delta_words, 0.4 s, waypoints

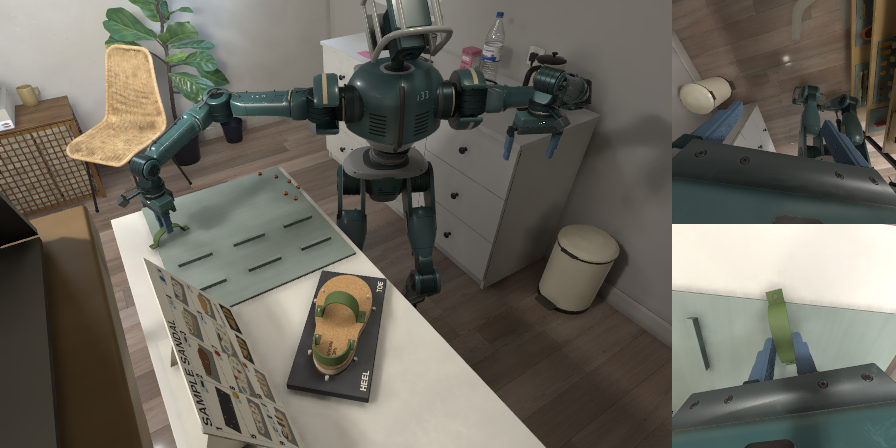R -529 821 1004, 0 100 0, -76 0 65, 25. L 523 624 1058, 0 100 0, -100 0 -5, 110. Base. Camera 876, -1 63 77, 100 2 0

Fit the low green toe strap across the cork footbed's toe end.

R right 120 up 51 near 62 ccw 20 close 1 L right 0 B500500500
